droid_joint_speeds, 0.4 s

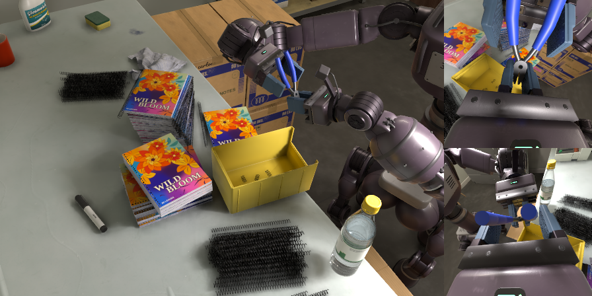R joints 52 66 0 96 139 -83 -56, 630 -299 333, -7 96 -26, 100 7 0, 72. L joints 87 13 -42 89 -111 47 -9, 629 -269 285, 10 -94 -32, -99 -10 -1, 18. Torso joints 154. Camera 1334 124 939, -51 -46 -73, -68 73 1

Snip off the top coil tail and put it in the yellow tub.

[0.35, 0.22, -0.25, -0.04, -0.24, -0.30, 0.15, 0.23, 0.00, 0.00, 0.00, 0.00, 0.00, 0.00, 0.00, 1.00, 0.000]
